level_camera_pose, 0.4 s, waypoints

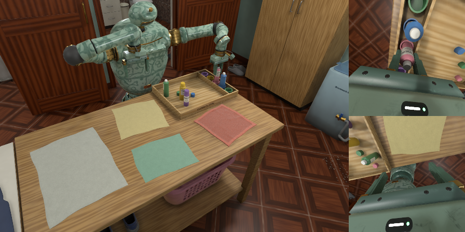R -201 585 1070, 0 100 0, -85 0 -53, 110. L 279 689 1260, 1 100 0, -84 0 -53, 31. Base. Camera 795, 0 64 77, 100 0 0
R450646517500600500415500447110 L570672565501600500416500447031 B500500500

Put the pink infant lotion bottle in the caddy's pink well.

L570677565501600500416500446027
